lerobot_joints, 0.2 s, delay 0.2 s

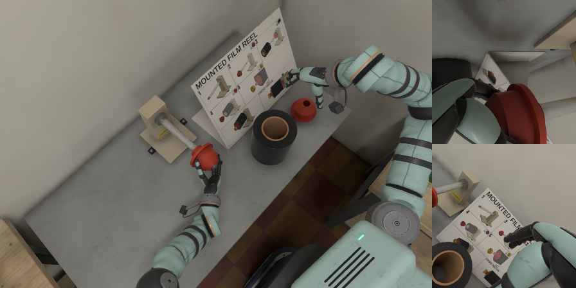R joints 101 94 -37 108 139 -124 85, 461 -320 366, 0 0 -100, 100 0 0, 81, tips 13 -10 103, 18 89 104, 3 90 105. L joints 121 33 -127 105 -21 -67 32, 591 -71 150, 78 -41 48, 0 77 64, 67, tips 13 0 105, 18 -80 105, 4 -80 105. Torso joints 163. Base. Camera 307 124 1053, 30 -26 -92, -72 -69 -4
{"right_j1.pos": 100.9, "right_j2.pos": 94.1, "right_j3.pos": -37.2, "right_j4.pos": 108.0, "right_j5.pos": 138.8, "right_j6.pos": -123.9, "right_j7.pos": 85.3, "right_grip.pos": 100, "right_thumb_x.pos": 12.6, "right_thumb_y.pos": -10.3, "right_thumb_z.pos": 103.3, "right_index_x.pos": 17.8, "right_index_y.pos": 89.0, "right_index_z.pos": 104.3, "right_middle_x.pos": 3.4, "right_middle_y.pos": 89.6, "right_middle_z.pos": 105.3, "left_j1.pos": 120.6, "left_j2.pos": 33.2, "left_j3.pos": -126.9, "left_j4.pos": 105.4, "left_j5.pos": -21.2, "left_j6.pos": -67.2, "left_j7.pos": 32.4, "left_grip.pos": 84, "left_thumb_x.pos": 13.2, "left_thumb_y.pos": -0.2, "left_thumb_z.pos": 104.9, "left_index_x.pos": 17.9, "left_index_y.pos": -80.3, "left_index_z.pos": 105.4, "left_middle_x.pos": 3.7, "left_middle_y.pos": -80.1, "left_middle_z.pos": 105.2, "t1.pos": 163.2, "forward.pos": 0.0, "left.pos": 0.0, "turn_left.pos": 0.0}

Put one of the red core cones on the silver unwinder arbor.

{"right_j1.pos": 101.1, "right_j2.pos": 94.1, "right_j3.pos": -37.2, "right_j4.pos": 107.9, "right_j5.pos": 139.0, "right_j6.pos": -124.2, "right_j7.pos": 85.4, "right_grip.pos": 100, "right_thumb_x.pos": 12.6, "right_thumb_y.pos": -10.3, "right_thumb_z.pos": 103.3, "right_index_x.pos": 17.8, "right_index_y.pos": 89.0, "right_index_z.pos": 104.3, "right_middle_x.pos": 3.4, "right_middle_y.pos": 89.6, "right_middle_z.pos": 105.3, "left_j1.pos": 116.5, "left_j2.pos": 31.2, "left_j3.pos": -125.0, "left_j4.pos": 86.5, "left_j5.pos": -35.2, "left_j6.pos": -53.0, "left_j7.pos": 40.4, "left_grip.pos": 65, "left_thumb_x.pos": 13.8, "left_thumb_y.pos": -30.9, "left_thumb_z.pos": 102.6, "left_index_x.pos": 17.0, "left_index_y.pos": -56.7, "left_index_z.pos": 105.1, "left_middle_x.pos": 3.2, "left_middle_y.pos": -68.9, "left_middle_z.pos": 104.4, "t1.pos": 162.7, "forward.pos": 0.0, "left.pos": 0.0, "turn_left.pos": 0.0}
